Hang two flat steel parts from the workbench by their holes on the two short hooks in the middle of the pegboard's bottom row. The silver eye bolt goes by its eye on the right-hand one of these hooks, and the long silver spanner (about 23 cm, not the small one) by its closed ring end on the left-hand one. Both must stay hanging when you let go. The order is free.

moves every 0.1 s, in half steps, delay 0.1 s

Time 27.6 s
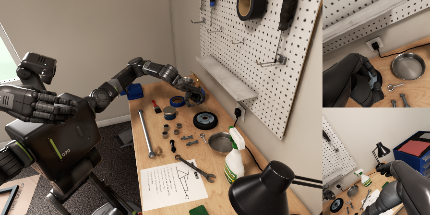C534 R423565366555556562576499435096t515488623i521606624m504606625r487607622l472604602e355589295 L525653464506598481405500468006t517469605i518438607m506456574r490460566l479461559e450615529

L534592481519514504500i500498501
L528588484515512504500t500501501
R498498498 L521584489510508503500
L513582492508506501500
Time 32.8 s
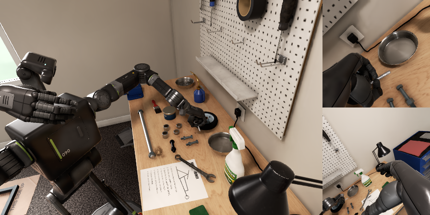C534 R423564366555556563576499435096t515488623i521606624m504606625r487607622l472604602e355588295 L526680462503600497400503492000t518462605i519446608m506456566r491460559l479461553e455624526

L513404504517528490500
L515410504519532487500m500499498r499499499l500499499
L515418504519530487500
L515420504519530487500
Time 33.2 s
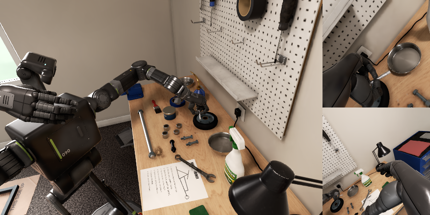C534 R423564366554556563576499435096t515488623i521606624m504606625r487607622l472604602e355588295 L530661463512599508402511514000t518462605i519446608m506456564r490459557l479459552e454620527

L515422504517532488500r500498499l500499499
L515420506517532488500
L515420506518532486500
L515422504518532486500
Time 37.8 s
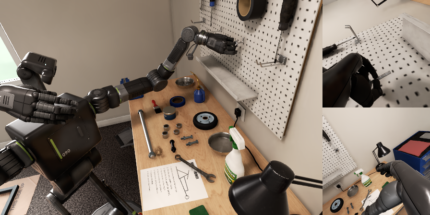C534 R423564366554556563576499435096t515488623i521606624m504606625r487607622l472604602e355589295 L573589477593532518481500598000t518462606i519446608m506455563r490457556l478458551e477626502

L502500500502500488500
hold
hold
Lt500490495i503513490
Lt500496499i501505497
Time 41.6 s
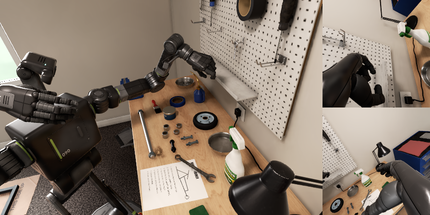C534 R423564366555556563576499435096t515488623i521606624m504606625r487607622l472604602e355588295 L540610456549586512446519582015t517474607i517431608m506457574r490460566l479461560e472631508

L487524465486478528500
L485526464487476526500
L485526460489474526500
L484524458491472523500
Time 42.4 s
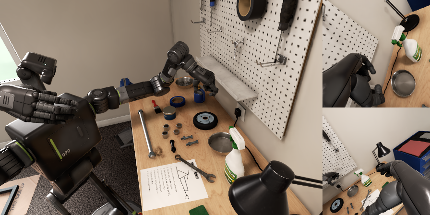C534 R423564366554556563576499435096t515488623i521606624m504606625r487607622l472604602e355588295 L532622440510599511414503551015t517474607i517431608m506457574r490460566l479461560e480631495

L482520456504466514500e513470474
L480524456504464512500e513474472
L480530458503462510500e511478474
L480534458503462508500e509480477
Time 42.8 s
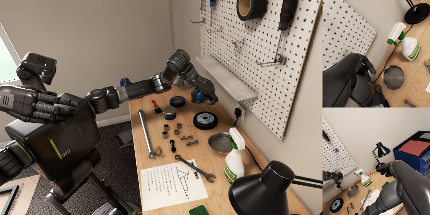C534 R423565366554556563576499435096t515488623i521606624m504606625r487607622l472604602e355589295 L528627431497599514404493527015t517474607i517431608m506457574r490460566l479461560e482625490

L481536462501462504500e507482479
L481540466500462502500e506484481
L480544468500462498500e504486485
L480548470499462496500e504488485
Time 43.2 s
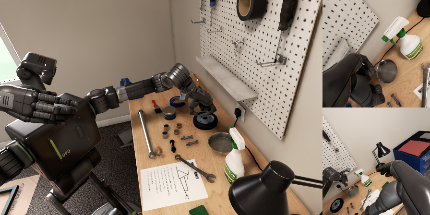C534 R423564366554556563576499435096t515488623i521606624m504606625r487607622l472604602e356588296 L524636423490599513400490499015t517474607i517431608m506457574r490460566l479461560e484621485

L480552472499462494500e505486479
L481550474499462492500e505488479
L481556476501464490500e505490479
Re500502500 L481560478500464488500e505490475
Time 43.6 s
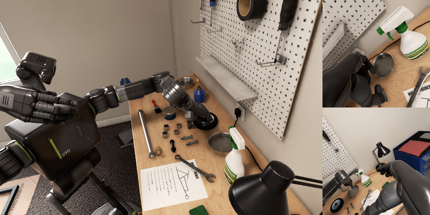C534 R423565366554556563576499435096t515488623i521606624m504606625r487607622l472604602e355588295 L520648418492599510404495471015t517474607i517431608m506457574r490460566l479461560e485619481

L481560480498464488500e506490471
L481566480498466488500e506496471
L483570480498466488500e507496463
L486574484498468488500e507496459
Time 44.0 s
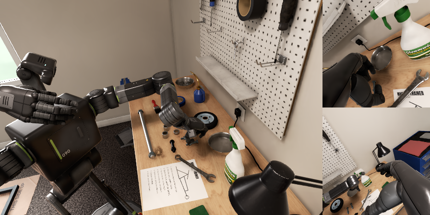C534 R423564366554556563576499435096t515488623i521606624m504606625r487607622l472604602e355589295 L517662413499600509415503448015t517474607i517431608m506457574r490460566l479461560e486617475

L486580486498472488500e505500463
L489580489497478492500e504498467
L491576493497486494500e502498471
L496576499497492496500e503516477
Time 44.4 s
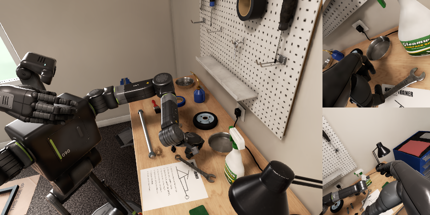C534 R423564366554556563576499435096t515488623i521606624m504606625r487607622l472604602e355588295 L515679410504600508426508433015t517474607i517431608m506457574r490460566l479461560e487617467

L498572500497496496500e502528488
L498564502
L498546500498498498500
L498528502
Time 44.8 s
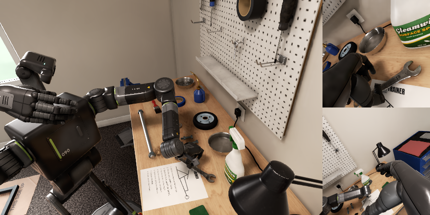C534 R423564366554556563576499435096t515488623i521606624m504606625r487607622l472604602e355588295 L514694410506600507429509431015t517474607i517431608m506457574r490460566l479461560e487621463

hold
L498496500500500498500
hold
hold
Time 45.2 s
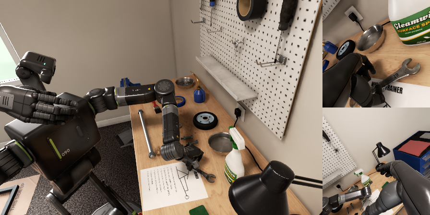C534 R423565366554556563576499435096t515488623i521606624m504606625r487607622l472604602e355588295 L514696410507600506429509430015t517474607i517431608m506457574r490460566l479461560e487623463

hold
hold
L499498504
hold
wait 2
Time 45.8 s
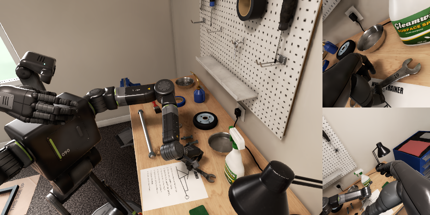C534 R423565366554556563576499435096t515488623i521606624m504606625r487607622l472604602e355588295 L514696411507600506429509430015t517474607i517431608m506457574r490460566l479461560e487623463

L500516502
L500534502
L498538502
L498532500500500500500
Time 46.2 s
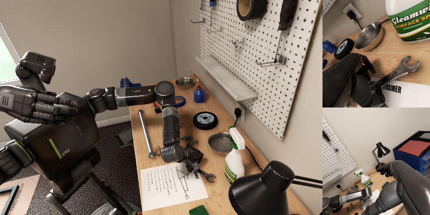C534 R423565366554556563576499435096t515488623i521606624m504606625r487607622l472604602e355588295 L514701411507600506429509430015t517474607i517431608m506457574r490460566l479461560e487625463

L498526500
L498520500
L498512500
hold
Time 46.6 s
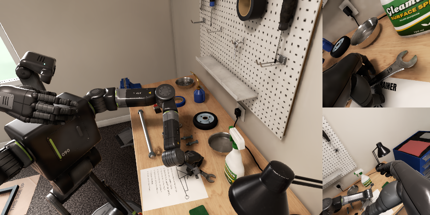C534 R423564366555556563576499435096t515488623i521606624m504606625r487607622l472604602e355588295 L514706411507600506429509430015t517474606i517431608m506457574r490460566l479461560e487629461

hold
Lt501501501
Lt501498501i500503500
Lt501496501i501506500
hold
Li501506500
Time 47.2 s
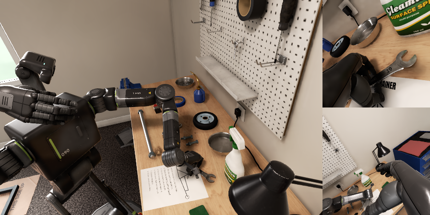C534 R423565366555556563576499435096t515488623i521606624m504606625r487607622l472604602e355588295 L514706410507600506429509430010t517471606i518435608m506457574r490460566l479461560e487629461

Li500501500
Li500500499
Lt501500500i500504498l500500499
Lt501498499i501507497m500500498r500500498l500500498
Lt501496499i502508497m500500497r500500497l500500497
Li501507497m500500497l501500497
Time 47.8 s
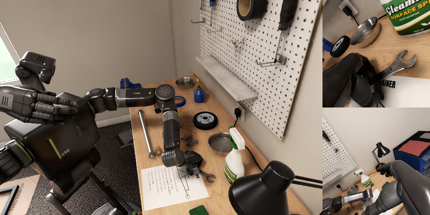C534 R423565366555556563576499435096t515488623i521606624m504606625r487607622l472604602e355588295 L514706411507600506429509430007t518469605i518438608m506457573r490460565l479461559e487629461

Lt500495499i501507498m500500497r500500497
Lm500500497r500500497l501499497
Li501508497m500500497
L498500502m500500497r500500497l500500498
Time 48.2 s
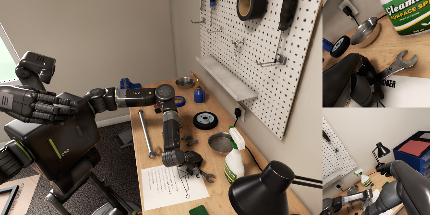C534 R423564366555556563576499435096t515488623i521606624m504606625r487607622l472604602e355588295 L514706411507600506429509430005t518468606i518439608m507457569r491460562l480461556e487629461

L498490502t500498499i501506498m500500497r500500497l500500498e502488500
L498474502m500499498r499499498l500499499
L500452500
L500430500
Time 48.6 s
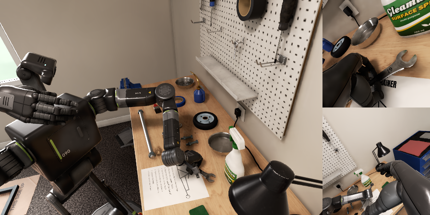C534 R423565365554556563576499435096t515488623i521606624m504606625r487607622l472604602e355589295 L514704411507600506429509430006t518468606i518439609m507456566r490460558l479460553e488627461

L498418502
L499410508502502502500t500497498m500500501r500499501e497452523
L499410522504506503500e494446533
L501414538506512503500e489438540
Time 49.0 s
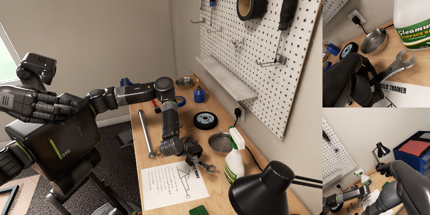C534 R423564366554556563576499435096t515488623i521606624m504606625r487607622l472604602e355588295 L515688411506600507429509431006t518468607i518439609m507456566r490459559l479459553e487619465

L503418556509518505500e483442559
L503426572513524508500e478456576
L503436582515528510500e473476586
L503434586515528508500e466480595
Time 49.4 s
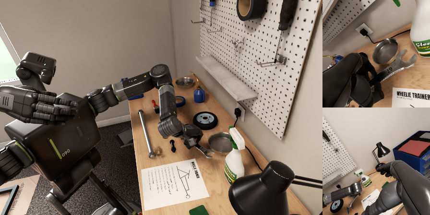C534 R423565365554556563576499435096t515488623i521606624m504606625r487607622l472604602e355589295 L515671423504599513420510441006t518468607i518439609m507456566r490458559l479459553e484608478

L503436586513528508500e462490592
L503432582513530508500e457496588
L502428578513530506500e454504583
L502422576513530504500e452510579
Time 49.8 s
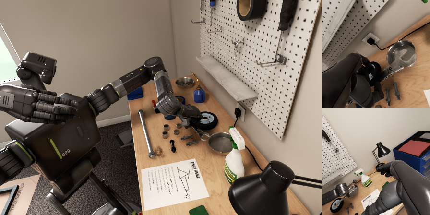C534 R423564366554556563576499435096t515488623i521606624m504606625r487607622l472604602e355588295 L517658441501598522409510461006t518468607i518439609m507456566r490458559l479459553e476606498

L501420572510530503500e451516573
L501416568510530503500
L500414564508530501500
L500412563508530501500
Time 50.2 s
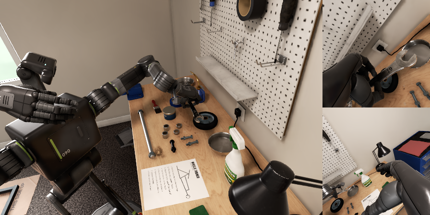C534 R423564366554556563576499435096t515488623i521606624m504606625r487607622l472604602e355588295 L518641458505596529402510483006t518468607i518439609m507456566r490458559l479459553e466609514

L500410563508530501500
L498412561508530499500
L496414563510532497500
L494416565512532496500
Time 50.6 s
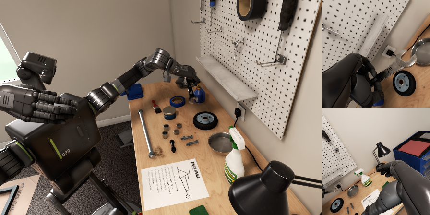C534 R423564366554556563576499435096t515488623i521606624m504606625r487607622l472604602e355588295 L518623472511594531401510506006t518468607i518439609m507456566r490458559l479459553e459614522

L493418569511534494500
L491420572513534492500
L489424572513534490500
L489428572513532490500
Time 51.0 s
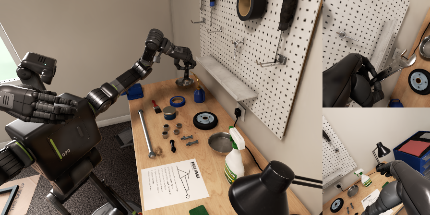C534 R423564366554556563576499435096t515488623i521606624m504606625r487607622l472604602e355589295 L518606487523591534406513530006t518468607i518439609m507456566r490458559l479459553e455618526

L493432571515532490500
L503438566513530490500
L523452551509522493500
L543468535507512495500
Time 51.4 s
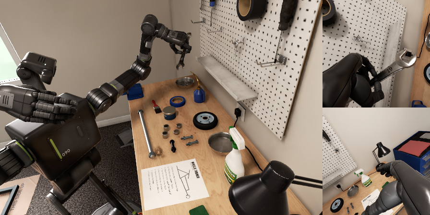C534 R423564366555556563576499435096t515488623i521606624m504606625r487607622l472604602e355589295 L518591503538586535416516553006t518468607i518439609m507456566r490458559l479459553e454619527

L547482518
L537490507502502500500
L520494499
hold
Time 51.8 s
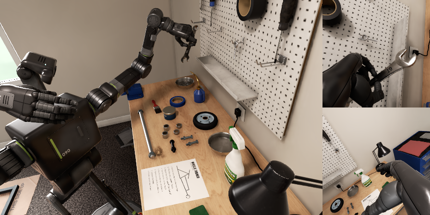C534 R423564366555556563576499435096t515488623i521606624m504606625r487607622l472604602e355589295 L526587509541584535420516558006t518468607i518439609m507456566r490458559l479459553e455615525

hold
hold
hold
hold
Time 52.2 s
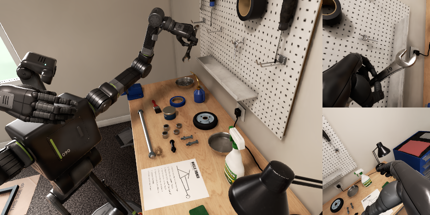C534 R423564366555556563576499435096t515488623i521606624m504606625r487607622l472604602e355589295 L527587509542584535420516558006t518468607i518439609m507456566r490458559l479459553e455615525

L501498494
hold
hold
L499496496
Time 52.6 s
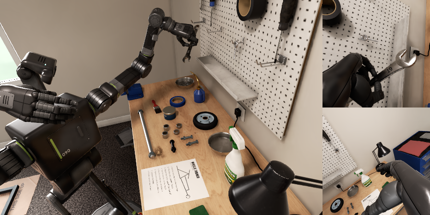C534 R423564366555556563576499435096t515488623i521606624m504606625r487607622l472604602e355589295 L527587508542584535420516558006t518468607i518439609m507456566r490458559l479459553e456615525

hold
hold
L504498503504508499500
L511500511508518497500
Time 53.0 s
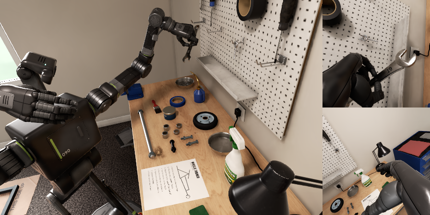C534 R423564366555556563576499435096t515488623i521606624m504606625r487607622l472604602e355589295 L527587508542584535420516558006t518468607i518439609m507456566r490458559l479459553e456615525

L519502520512528496500
L523504525514532496500
L523510521512526498500
L522518513508516499500
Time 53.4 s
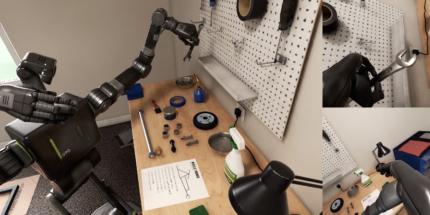C534 R423564366555556563576499435096t515488623i521606624m504606625r487607622l472604602e355589295 L532588512550580533432512572006t518468607i518439609m507456566r490458559l479459553e455615525

L517522506504506497500
L513522504501502496500
L508522503503502496500
L506522503505502493500
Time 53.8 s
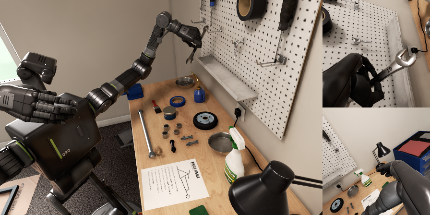C534 R423564366555556563576499435096t515488623i521606624m504606625r487607622l472604602e355589295 L535592515553579532438510578006t518468607i518439609m507456566r490458559l479459553e454618526

L506522503505502493500
L508520503505502493500
L509520505507504491500
L509518505509506489500
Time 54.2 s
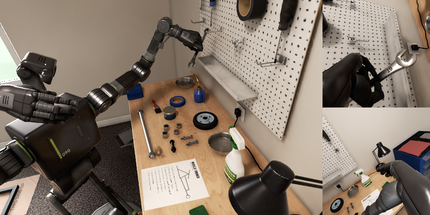C534 R423564366555556563576499435096t515488623i521606624m504606625r487607622l472604602e355589295 L538598516557575534440511579006t518468607i518439609m507456566r490458559l479459553e452623528

L509518509510506487500
L511516511514508484500
L514514512516510482500
L514512512514510482500
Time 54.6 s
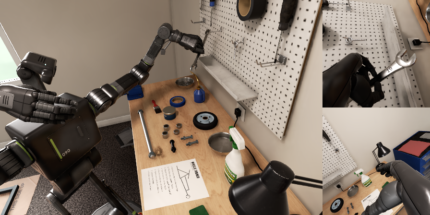C534 R423564366555556563576499435096t515488623i521606624m504606625r487607622l472604602e355589295 L540602519566566537444510583006t518468607i518439609m507456566r490458559l479459553e449629530

L514514514514510482500
L514514514516510482500
L516512514516510482500
L516510514514510482500
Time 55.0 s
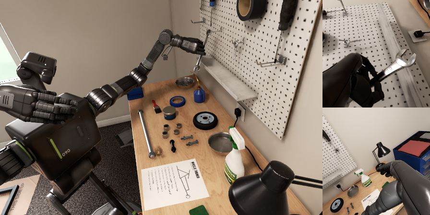C534 R423564366555556563576499435096t515488623i521606624m504606625r487607622l472604602e355589295 L544605522577552538452508587006t518468607i518439609m507456566r490458559l479459553e445634532

L516510514514510482500
L516510512514508484500
L515510510512506484500
L513510510510506487500
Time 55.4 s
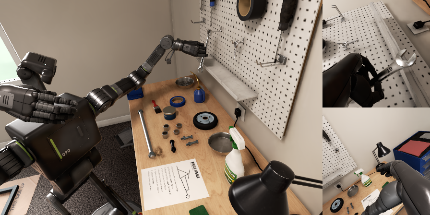C534 R423564366555556563576499435096t515488623i521606624m504606625r487607622l472604602e355589295 L548607526585538537459504591006t518468607i518439609m507456566r490458559l479459553e442638533

L511510509510506487500
L511506505509504489500
L506502501505502493500
Lt499496497i502508496m500500499r500500499
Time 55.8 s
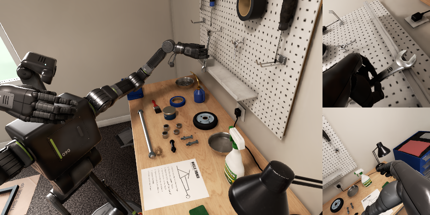C534 R423564366555556563576499435096t515488623i521606624m504606625r487607622l472604602e355589295 L551609528589527536462502593006t518468607i518439609m507456566r490458559l479459553e440641533

Lt498497498i501506497
hold
Lm500500501
hold
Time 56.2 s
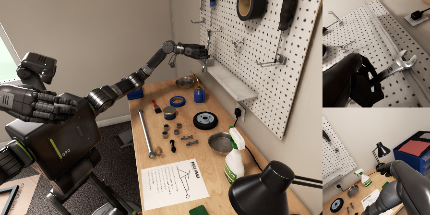C534 R423564366555556563576499435096t515488623i521606624m504606625r487607622l472604602e355589295 L551609528590526536463501593006t518468607i518439609m507456566r490459559l479459553e440641533

hold
L501496494500502500500
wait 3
Lt500499499i501503499r500500501
Lt500501500i500501500r500500499
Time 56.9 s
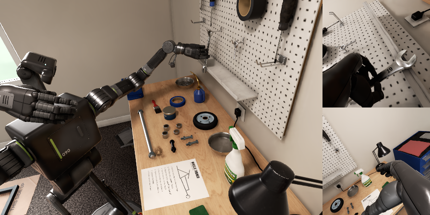C534 R423564366555556563576499435096t515488623i521606624m504606625r487607622l472604602e355589295 L551609528590526535464502593006t518468607i518439609m507456567r490459559l479459553e440641533

Li500499500r500500499
Lt500502500i500498500r500500499
Lt500502500i500497499
Lt499503501i499497500
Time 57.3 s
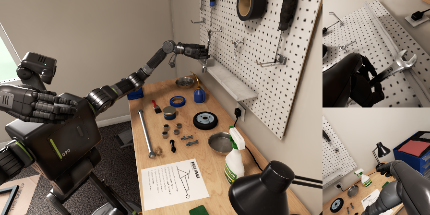C534 R423564366555556563576499435096t515488623i521606624m504606625r487607622l472604602e355589295 L551609528590526535464502593008t518470607i518438609m507456567r490459558l479459553e440641533

L500500498t499505500i499494500m500500503r500500502l500500502
Lt499503499i499495499m500501505r500500504
Li500497499m500500505
Lm500500504r499500503l500500502
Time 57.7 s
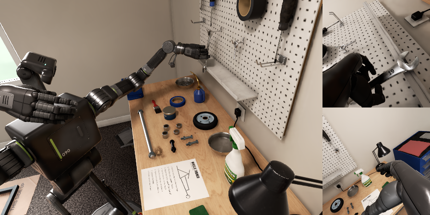C534 R423564366555556563576499435096t515488623i521606624m504606625r487607622l472604602e355589295 L551609528590526535464502593015t517475607i517432608m507456569r490459560l479460555e440641533

L491498495m500500503
L475498491r500500502l500500502
L454500486r500500502l500500502
L435502484r500500502
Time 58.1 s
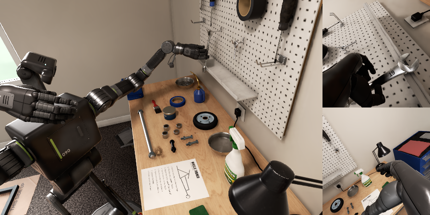C534 R423564366554556563576499435096t515488623i521606624m504606625r487607622l472604602e355589295 L549609528590526535464502593016t517475606i517432608m507457574r490459563l478460557e439642534

L427502481
L425502482r500501501l500501501
L435502484e469534498
L450500486
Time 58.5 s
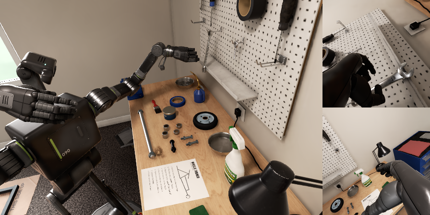C534 R422564366555556563576499435096t515488623i521606624m504606625r487607622l472604602e355589295 L534610525590525535463502593016t517475606i517432608m507457574r490459565l478460559e430649535

L470498490l501501501
hold
L499500496
hold
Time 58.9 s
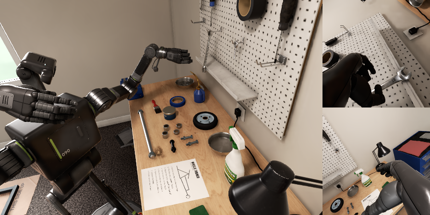C534 R422564366555556563576499435096t515488623i521606624m504606625r487607622l472604602e355589295 L526610523590525535463502593016t517475606i517432608m507457574r490460566l479461560e427653534

hold
hold
hold
hold
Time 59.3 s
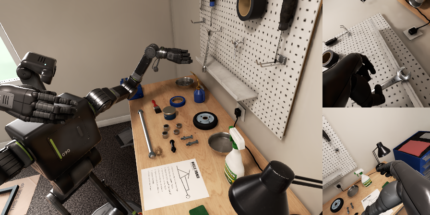C534 R422564366555556563576499435096t515488623i521606624m504606625r487607622l472604602e355589295 L527610523590526535463502593016t517475606i517432608m507457574r490460566l479461560e427653534

hold
hold
hold
